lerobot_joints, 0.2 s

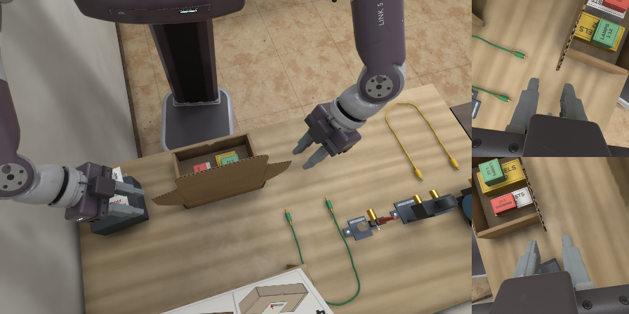R joints -2 69 -10 67 -140 -57 65, 614 -50 183, 4 55 -84, 100 3 7, 30. L joints 26 45 12 82 -144 -45 60, 535 317 182, 23 -36 -91, -92 -40 -7, 30. Torso joints 767. Base. Camera 741 140 729, -37 4 -93, 7 100 2
{"right_j1.pos": -1.7, "right_j2.pos": 68.5, "right_j3.pos": -9.7, "right_j4.pos": 66.8, "right_j5.pos": -139.8, "right_j6.pos": -57.4, "right_j7.pos": 65.3, "right_grip.pos": 32, "left_j1.pos": 26.2, "left_j2.pos": 44.5, "left_j3.pos": 11.6, "left_j4.pos": 81.6, "left_j5.pos": -143.9, "left_j6.pos": -45.5, "left_j7.pos": 59.8, "left_grip.pos": 32, "t1.pos": 767.0, "forward.pos": 0.0, "left.pos": 0.0, "turn_left.pos": 0.0}

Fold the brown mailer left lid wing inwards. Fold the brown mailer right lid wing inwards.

{"right_j1.pos": -3.8, "right_j2.pos": 74.7, "right_j3.pos": -11.7, "right_j4.pos": 56.8, "right_j5.pos": -144.5, "right_j6.pos": -66.1, "right_j7.pos": 67.8, "right_grip.pos": 26, "left_j1.pos": 23.6, "left_j2.pos": 47.7, "left_j3.pos": 9.6, "left_j4.pos": 77.7, "left_j5.pos": -148.3, "left_j6.pos": -50.6, "left_j7.pos": 60.6, "left_grip.pos": 26, "t1.pos": 767.0, "forward.pos": 0.0, "left.pos": 0.0, "turn_left.pos": 0.0}
